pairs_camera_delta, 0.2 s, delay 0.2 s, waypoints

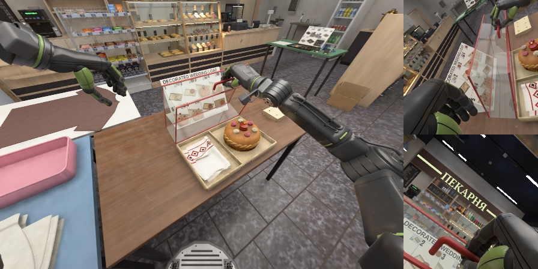R 95 -218 560, -43 -2 90, -34 -92 -18, 0, tips 16 41 123, 21 53 125, 4 54 124, -12 53 122, -27 59 109. L -240 -105 370, 9 59 80, -49 73 -48, 30, tips 15 -24 124, 21 -69 125, 4 -69 125, -13 -70 122, -28 -71 109. Base. Camera 578, 0 -71 -70

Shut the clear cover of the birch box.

R: position x=+26 y=+39 z=-18 rotation rx=-1.5 ry=+0.3 rz=-1.0 thumb thumb_x=+0 thumb_y=-1 thumb_z=+0 index index_x=+0 index_y=-1 index_z=+0 middle middle_x=+0 middle_y=+0 middle_z=+0 ring ring_x=+0 ring_y=-2 ring_z=+0 little little_x=-1 little_y=+1 little_z=+0 | L: position x=+0 y=+0 z=+0 rotation rx=+0.2 ry=+0.2 rz=+0.2 grip=-1 thumb thumb_x=+0 thumb_y=+0 thumb_z=+0 index index_x=+0 index_y=+1 index_z=+0 middle middle_x=+0 middle_y=+0 middle_z=+0 ring ring_x=+0 ring_y=+0 ring_z=+0 | base forward=+0 left=+0 turn_left=+0.0
